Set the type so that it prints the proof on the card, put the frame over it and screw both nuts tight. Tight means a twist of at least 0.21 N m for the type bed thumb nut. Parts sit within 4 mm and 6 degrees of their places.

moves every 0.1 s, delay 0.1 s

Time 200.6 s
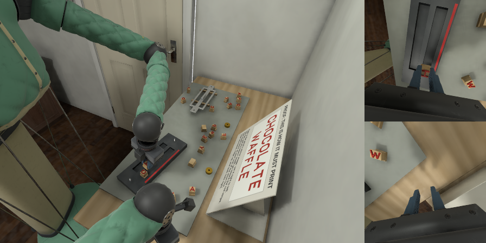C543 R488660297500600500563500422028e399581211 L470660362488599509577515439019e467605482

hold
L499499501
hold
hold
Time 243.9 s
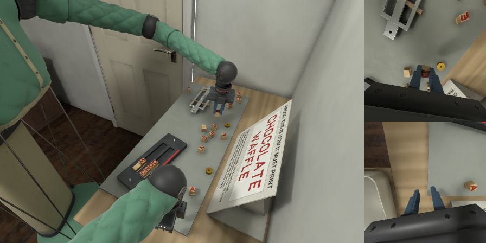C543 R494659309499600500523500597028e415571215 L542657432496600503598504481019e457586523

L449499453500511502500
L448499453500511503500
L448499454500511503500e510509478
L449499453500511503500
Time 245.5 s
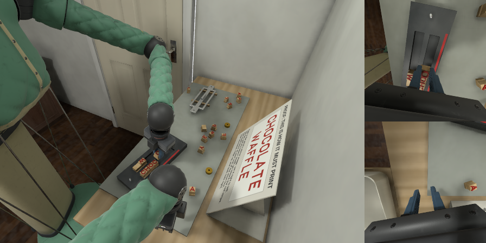C543 R494659309499600500523500597028e415571216 L479660374488599509578515439019e465601493

hold
L499502501
L500506502
L500510502
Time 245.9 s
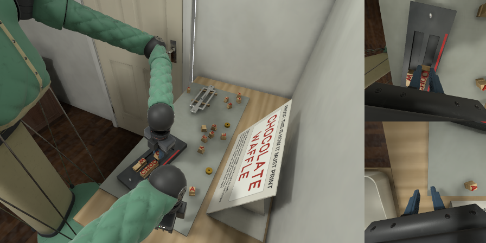C543 R494660309499600500523500597028e415571216 L479661374488599509578515439019e465602493

L499512502e500502497
L499510501
L500507501
L500504499
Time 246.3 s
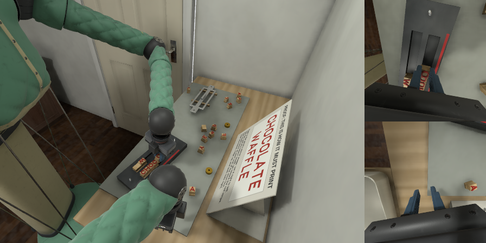C543 R494659309499600500523500597028e415571216 L479665374488599509578515439019e464602493

L501501498499500499500
L499500499496500495500
L498502500493500491500
L497504500493501491500
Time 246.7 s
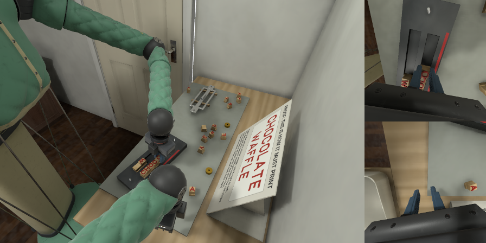C543 R494659309499600500523500597028e415571216 L479667373493600506578509438019e464603494

L497504500495501494500
L498502500
L499500501
hold
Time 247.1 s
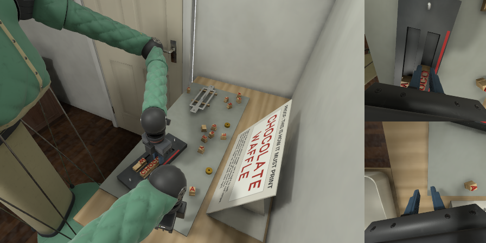C543 R494659309499600500523500597028e415571216 L479669373500600500578500437019e461605498

hold
L499499501500500500514
L499499501500500500509
hold
hold
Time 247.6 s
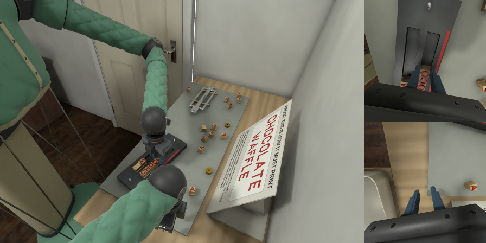C543 R494660309499600500523500597028e415571216 L479669373500600500578500437033e461605498

L499498501
L499495501
L499490501
R500498504 L500482502500499500500
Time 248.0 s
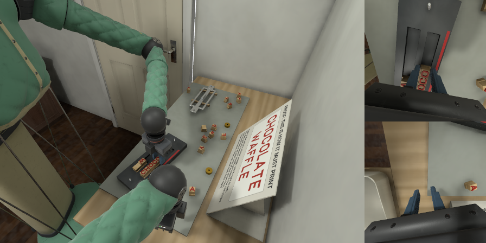C543 R494660309499600500523500597028e415571216 L479668373500600500578500437028e461605498

R503498509500499499500 L503476506500498500500
R511499522499497499500 L510480516499494500500
R518499536499495500500 L519488527499490500500
R524498550500494500500 L530495541500485500500
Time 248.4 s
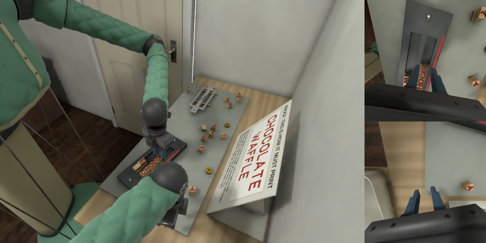C543 R495659311500600500522500598028e419572218 L480661375500600500579500439028e462601501

R527498554500494500500 L537498549500482500500
R525501550500494500500 L539499553500480500500
R521503543500495500500 L539499554500479500500
R513505527500497499500 L539498553500480500500
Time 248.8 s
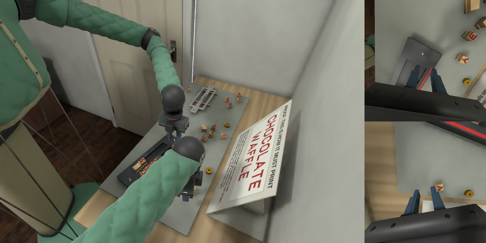C543 R507660334499600500512500599028e436578233 L496660395500600500593500463028e456598515

R506505514500498499500 L540498553501480499500e490489523
L539498552501480499500
R499500500 L540498553500479499500
L540499553500480500500
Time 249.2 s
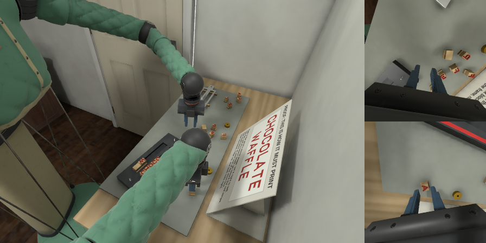C543 R511662342500600500509500600028e441580240 L514659418500600500600500493028e450593527

L541499554500480500500
L540499553500480500500
L540499553500480499500e500493504
L540498552501480499500
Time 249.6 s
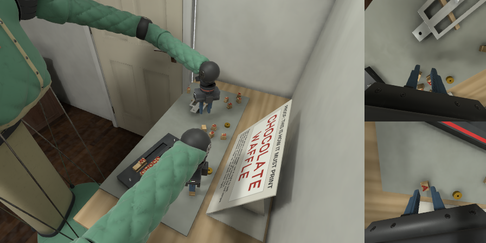C543 R512662342500600500509500600028e441580240 L532660441499600500597501523028e446591534

L540497553501479499500
L539498552500480500500
L540498552500480499500
L536501546501482499500
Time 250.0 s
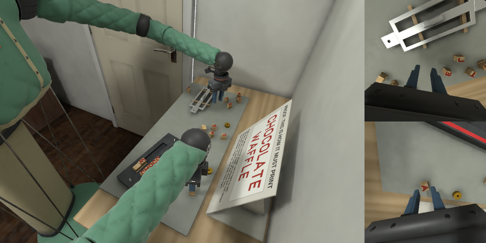C543 R512662342500600500509500600028e441580240 L550659464499600500586501551028e446588536

L531503540501485499500
L520505526500490500500e513500485
L509505512500495499500
L502502502501498499500
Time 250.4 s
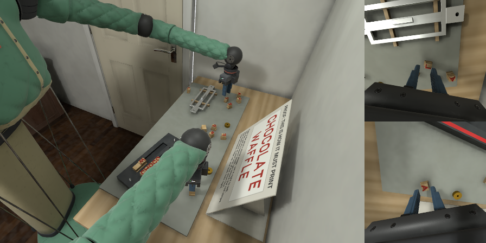C543 R512663342500600500509500600028e441580240 L563662481499600500572501569028e448587533

hold
hold
L498498498
hold
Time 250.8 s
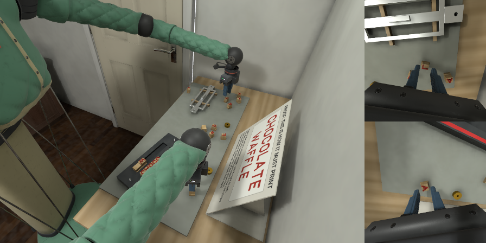C543 R511662342500600500509500600028e441580240 L564662482500600500571500570028e448587533

hold
hold
hold
R498499498 L499498498
L499497497
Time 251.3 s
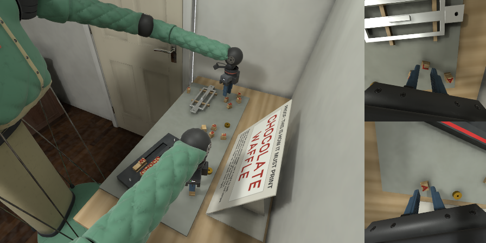C543 R512662342500600500509500600028e441580240 L564663482500600500571500570028e448587533

hold
hold
hold
R499502499
R499507498
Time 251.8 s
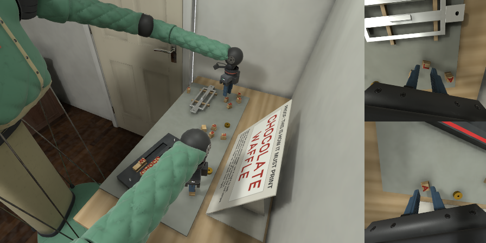C543 R511663342500600500509500600028e441580239 L564662482500600500571500570028e449587533

R498515498
R498520499
R499517499
R500510499500500500485
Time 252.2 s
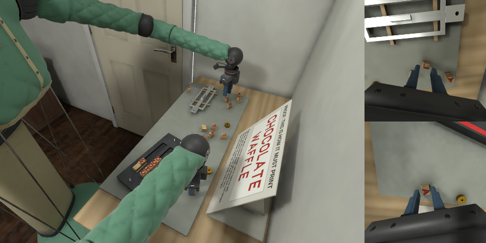C543 R511669341500600500509500600028e441583240 L564662482500600500571500570028e449587533

R499504499
hold
hold
hold
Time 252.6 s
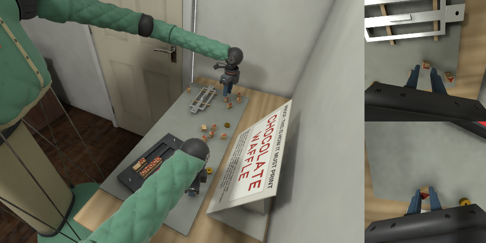C543 R511672341500600500509500600019e440584241 L564662481500600500571500570028e449587533

hold
R499495500500500500493
R499491500500500500504
R499482499
R499474499500501499500
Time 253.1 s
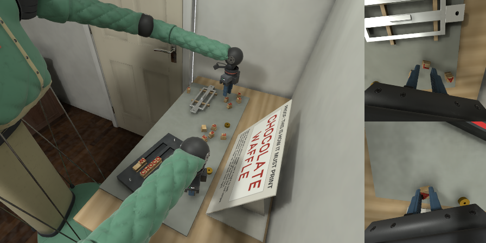C543 R511670341500600500509500600019e441584241 L564662482500600500571500570028e449587533

R496470502500505499500
R490474506500512500500
R482483513500523499500e504502505
R475491518499534498500e503510508
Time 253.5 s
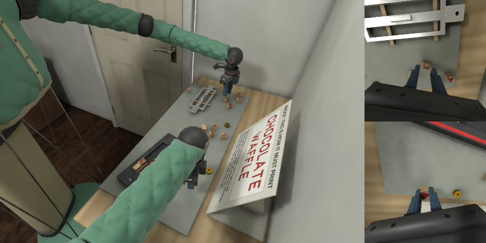C543 R509660343500600500518500598019e440580239 L564662481500600500571500570028e449587533

R470496523499541497500e502517510
R467498524499543497500
R467499524500544496500
R466499524501546496500
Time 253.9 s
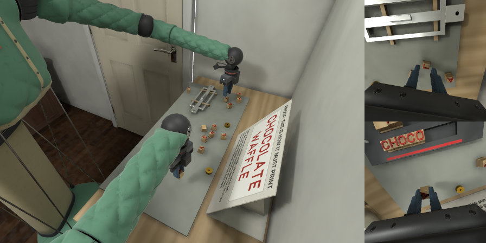C543 R498657352503600497568500574019e440585241 L564662482500600500571500570028e449587533

R465499525501547495500
R466499525501546495500
R466500525502547495500
R464500526502548495500
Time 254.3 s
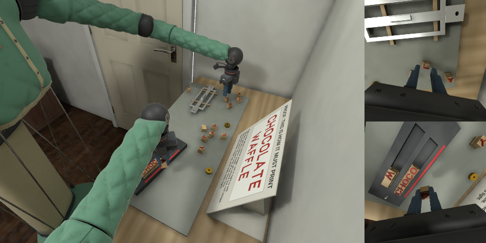C543 R484657363508600494599493514019e439597247 L564662482500600500571500570028e449587533

R466500524502545495500
R470501521502539494500
R479504514502527496500
R489506507501515498500
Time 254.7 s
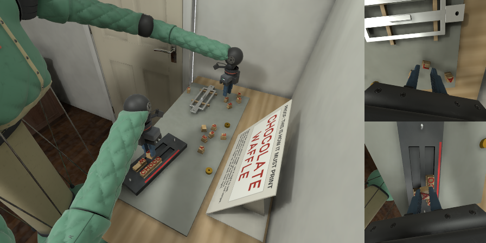C543 R470658374511599492586487451019e435612256 L564662482500600500571500570028e449587533

R495504503500506499500
R498501499500502499500
R499500498
hold
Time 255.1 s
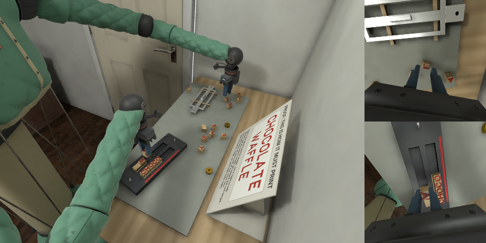C543 R467660376512599491578485439019e433616258 L564662482500600500571500570028e449587533

hold
hold
R499502499
R499506499
R499510499
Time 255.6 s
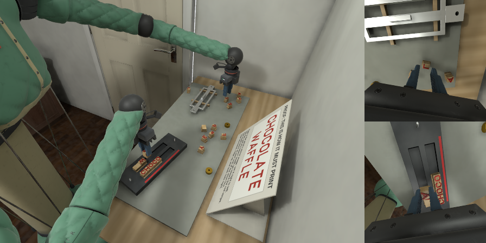C543 R467661376512599491578485439019e433616258 L564662482500600500571500570028e449587533

R499512499
R499510499
R499507499
R498503500
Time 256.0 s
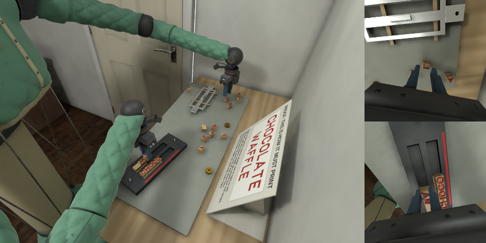C543 R467666375512599491578485439019e432618258 L564662482500600500571500570028e449587533

R496501501501500501500
R496501500504500505500
R498503498506500508500
R498505497507500508500 L498498499
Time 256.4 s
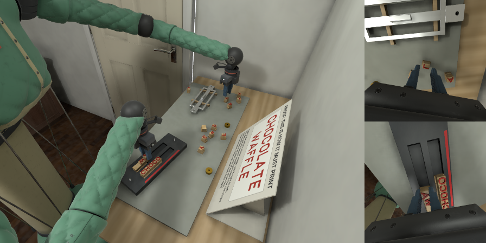C543 R467667376509599493578488439019e431618258 L564662482500600500571500570028e449587533

R498505497505500506500
hold
R499500499501500501500
hold
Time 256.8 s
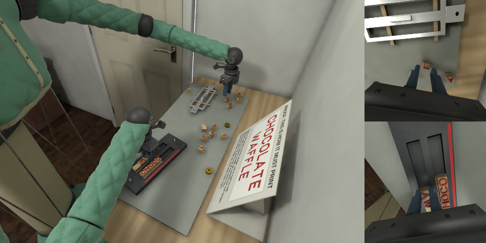C543 R467669375500600500579500438019e428619255 L564662482500600500571500570028e449587533

hold
L499502501500499500500
L499506503500498500500
L499514502
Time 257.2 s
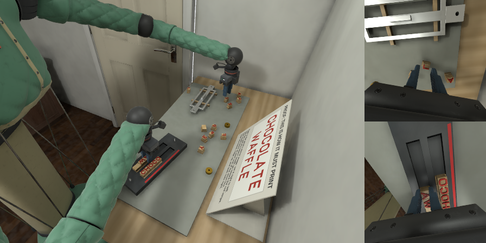C543 R467669375500600500579500438019e428619255 L564663482500600500571500571028e449587533

L499519501
L499517500
R499499499500500500514 L499509499500500500485
R499499499500500500509 L499503499
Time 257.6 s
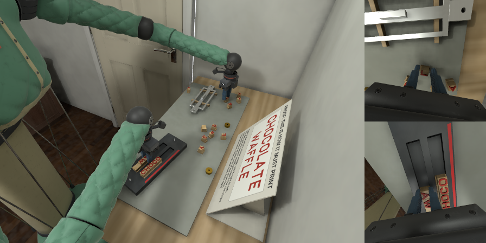C543 R467669375500600500579500438019e428619255 L564670483500600500570500572028e448591531

hold
hold
hold
hold
R499495499 L499495499500500499493
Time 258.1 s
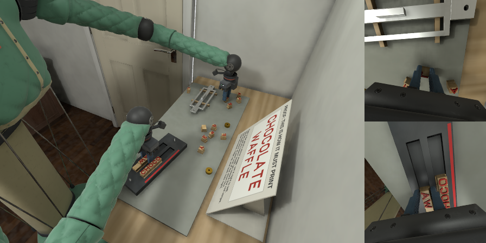C543 R467669375500600500579500438028e428619255 L564672483500600500570500572019e449591531

R499489499 L499490499500500499504
R500481498 L498479499
R502476494500499500500 L497470498
R507480482500496500500 L493469491500503501500e506489499
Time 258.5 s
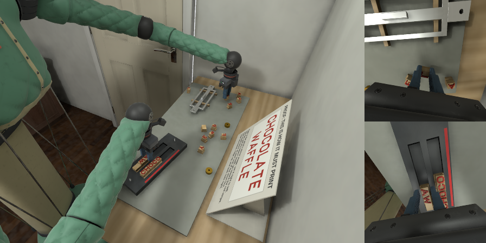C543 R467665375500600500579500438028e429618255 L564668483500600500570500572019e448590532

R514488468500493500500 L486473482501507501500
R522494452500490500500 L476482468501512501500
R527498443500488500500 L466493457501517502500
R529499439500487500500 L461497449501520502500
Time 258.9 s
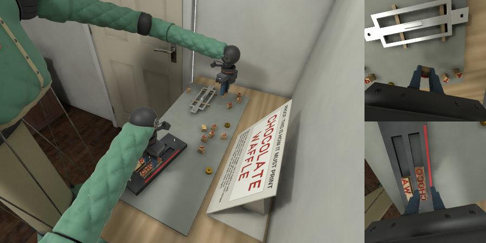C543 R475659359500600500585500448028e427609244 L556657473500600501579500562019e447586535

R530499438500486500500 L459498446501521503500
R529498439500486500500 L458499446500521503500e508505488
R530499438500487500500 L457499445500522503500
R528498443500488500500 L458498446500522503500
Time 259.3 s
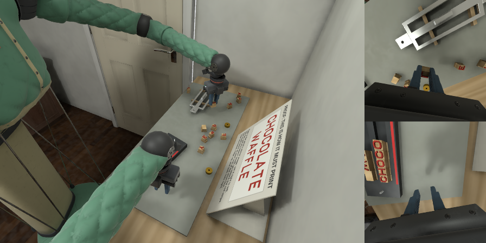C543 R488659332500600500594500467028e419596229 L539657450497600503594502534019e447588535

R522499453500490500500 L459499447500521503500
R515499468500493499500 L458499446500521503500
R507499484500496499500 L458499446500521503500
L458498447500521503500e517507473
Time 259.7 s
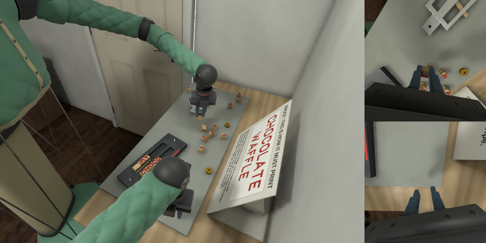C543 R496660315500600500598500479028e413588221 L523657430495600505600505507019e450591529

L457499448499521503500
L457498447499522504500
L458499449499521504500
L458499447499521503500
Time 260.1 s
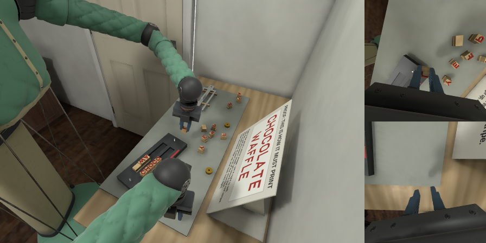C543 R496660314500600500598500480028e412588220 L503657404491599507595510471019e456594518

L459499448499521503500
L462500452499519503500
L468501460499515503500e514506465
L477504474499510502500e509505474
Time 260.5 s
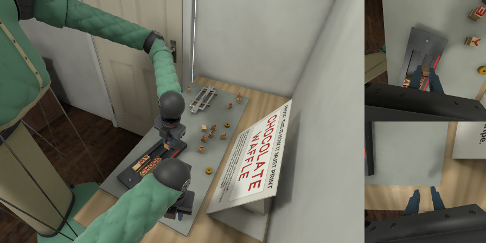C543 R496660314500600500598500480028e412588221 L486658382489599509582514445019e463598502

L489505489500505501500
L495504498500502501500
hold
L500499502
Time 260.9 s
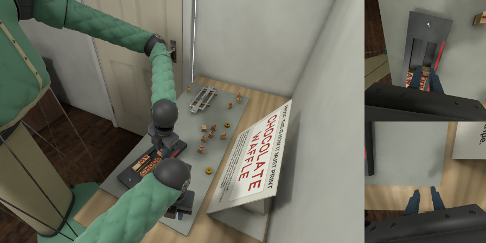C543 R496660314500600500598500480028e413588221 L482660377488599509578515439019e465600496

hold
hold
hold
R499498501
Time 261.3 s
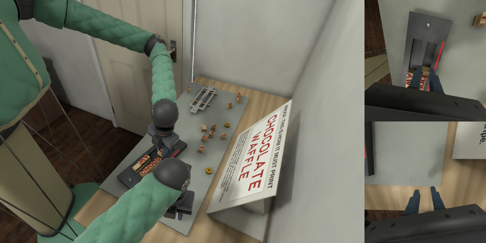C543 R496660314500600500598500480028e413588221 L482660377488599509578515439019e465600496

hold
R499498502 L499499502
R499498503 L499499503
R499498503
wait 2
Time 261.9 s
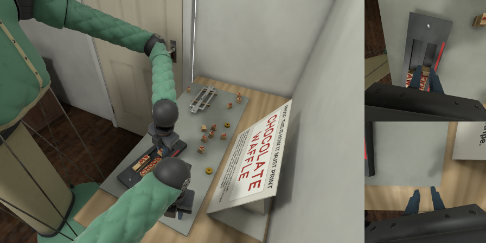C543 R496659315500600500598500480028e413588221 L482660378488599509578515439019e465600497

L499502501
L499506502
L499510502
L499511501
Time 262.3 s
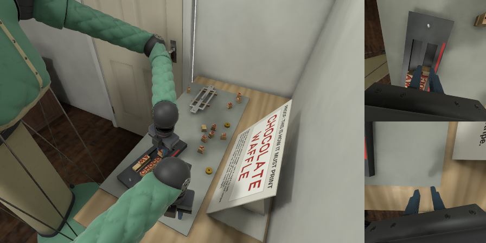C543 R496659315500600500598500480028e413588221 L482662378488599510578515439019e464601497

L499510500
L500507500
L501504500
R499498501 L501501499499501499500
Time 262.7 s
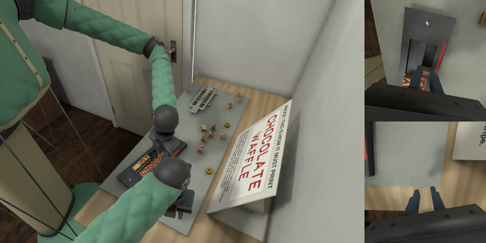C543 R496659315500600500598500480028e413588221 L483666378488599509578515439019e463602496

L499500499496501495500
L497502500493500491500
L497504500493500492500
L497504500495500495500
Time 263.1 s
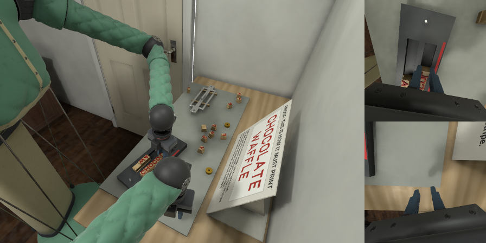C543 R496659315500600500598500480028e413588221 L482668377496600503578505438019e461603499

L498502500497500497500
hold
L499499501
hold
L499499501500500500515
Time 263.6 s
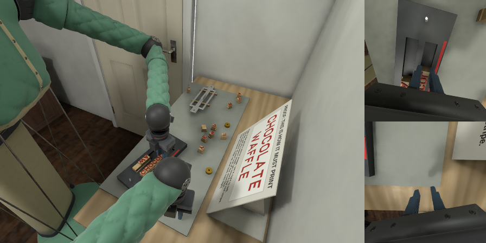C543 R497659315500600500598500480028e413588221 L482669377500600500578500438019e460605501

L499499501500500500509
hold
hold
L499498501
L499495501
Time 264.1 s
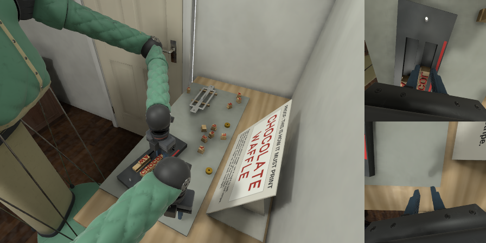C543 R496659315500600500598500480028e413588221 L482669377500600500578500438028e460605501

L499490502
L500482503
L503476505
R501498504 L512480514500499500500
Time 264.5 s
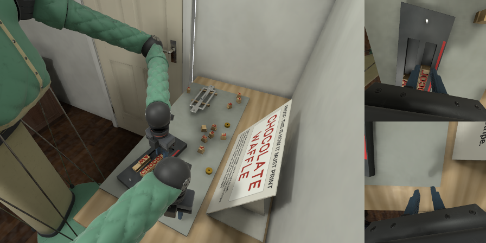C543 R497659315500600500598500480028e413588221 L482666377500600500578500438028e460603502

R504498510 L521488526500498500500
R512499524499499500500 L532495539500497500500
R519499538499498500500 L540497547500496500500
R526498550500498500500 L545498552500496500500
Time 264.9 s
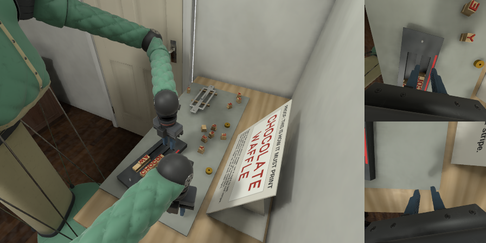C543 R499659319500600500598500480028e417590224 L491659387500600500580500440028e459598510

R530498556500498500500 L545499553500496499500
R530498557500498500500 L543499550500496499500e494485520
R530498559500498499500 L544498551500496500500
R530498557500498499500 L543498550500496500500
